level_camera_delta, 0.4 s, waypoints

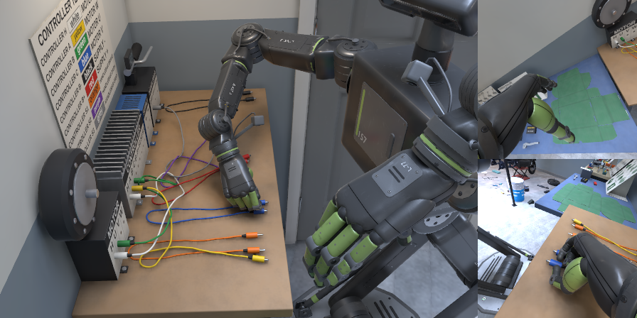R 32 769 781, 42 91 2, 9 -2 -100, 2, tips 17 35 107, 18 60 107, 6 43 75, -10 40 66, -22 39 60. L 130 402 331, 0 100 0, 96 0 26, 96, tips 15 12 123, 21 -106 124, 4 -106 125, -13 -107 122, -28 -104 102. Base. Camera 1634, -1 63 78, 100 2 0

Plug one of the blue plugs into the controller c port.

R500509503503500499499t501500499i501497500m500500499r499500500l500501500 L499500500t500500500m500500500 B500500500
